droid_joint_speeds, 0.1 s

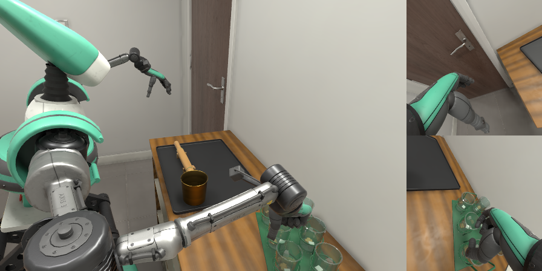R joints 89 93 -74 94 107 -61 -27, 491 -481 924, -3 -1 -100, 91 42 -3, 16, tips 17 25 106, 17 68 108, 7 44 74, -10 40 66, -22 39 60. L joints 73 88 -41 109 81 -76 25, 504 416 1023, 0 0 -100, -100 -7 0, 96, tips 15 12 123, 21 -104 125, 4 -107 126, -13 -107 122, -28 -103 103. Torso joints 185. Base. Camera 117 -775 1387, 43 79 -44, 88 -47 2

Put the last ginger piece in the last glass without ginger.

[-0.05, -0.22, 0.11, 0.36, -0.04, -0.18, 0.12, 0.83, 0.000, 0.000, 0.000, 0.000, 0.000, 0.000, 0.000, 0.000, 0.000, 0.000, 0.000, 0.000, 0.000, 0.000, 0.000, 0.00, 0.01, 0.00, 0.00, 0.01, 0.01, 0.00, 0.00, 0.000, 0.000, 0.000, 0.000, 0.000, 0.000, 0.000, 0.000, 0.000, 0.000, 0.000, 0.000, 0.000, 0.000, 0.000, 0.000, 0.000, 0.000, 0.00]
